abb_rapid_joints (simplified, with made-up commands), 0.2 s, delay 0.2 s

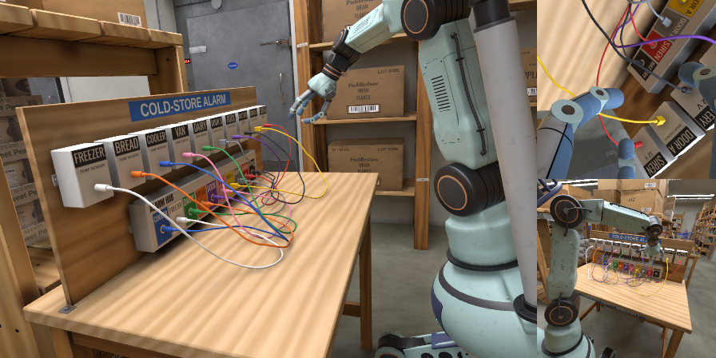R joints 51 -5 97 42 61 -64, 423 -272 258, 58 1 -82, 82 1 58, 70, tips 0 -12 148, 51 30 150, -51 29 150. Torso joints 81. Base. Camera 106 854 371, 37 -89 -26, -93 -36 -8
MoveAbsJ [51.2,-5.0,97.3,42.5,60.9,-64.3], v10, fine, tool0;
g_MoveTo 70.5;
Set_thumb [0.0,-11.7,147.5];
Set_index [51.3,29.6,149.6];
Set_middle [-51.0,29.3,149.8];
Set_torso [81.0];
Set_base [0.0,0.0,0.0];

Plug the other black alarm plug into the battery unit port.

g_MoveTo 99.9;
Set_thumb [0.0,-34.4,153.9];
Set_index [62.0,35.6,148.1];
Set_middle [-61.7,35.8,148.3];
Set_base [0.2,0.0,0.0];
